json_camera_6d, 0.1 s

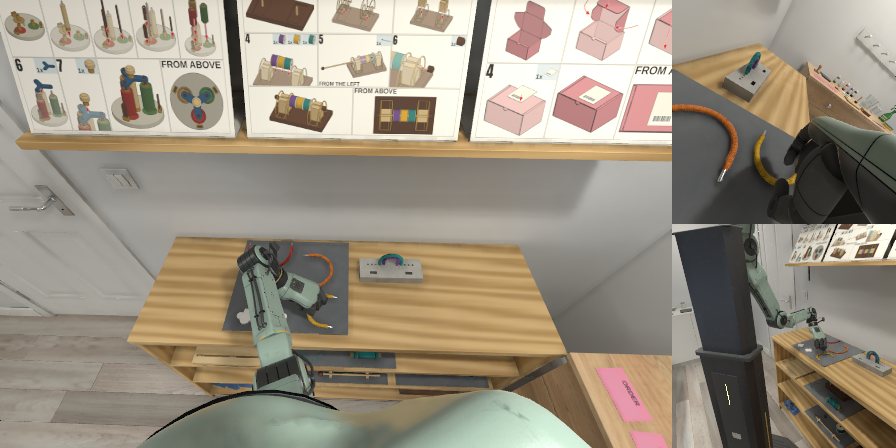R -93 257 972, 0 66 76, 97 17 -15, 12, tips 23 34 129, 24 79 130, 7 52 89, -13 48 80. Base. Head -40 49. Camera 954, 0 -65 -76
{"arm": {"position": [-0.093, 0.257, 0.972], "rotation": [0.227, -0.736, 0.638, 0.974, 0.172, -0.149], "gripper": 0.012, "thumb": [0.023, 0.034, 0.129], "index": [0.024, 0.079, 0.130], "middle": [0.007, 0.052, 0.089], "ring": [-0.013, 0.048, 0.080]}, "base": [0.000, 0.000, 0.000], "head": [-0.690, 0.860]}

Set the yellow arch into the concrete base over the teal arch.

{"arm": {"position": [-0.092, 0.268, 0.984], "rotation": [0.223, -0.736, 0.639, 0.975, 0.168, -0.146], "gripper": 0.013, "thumb": [0.023, 0.034, 0.129], "index": [0.024, 0.079, 0.130], "middle": [0.007, 0.052, 0.090], "ring": [-0.013, 0.048, 0.080]}, "base": [0.000, 0.000, 0.000], "head": [-0.689, 0.860]}
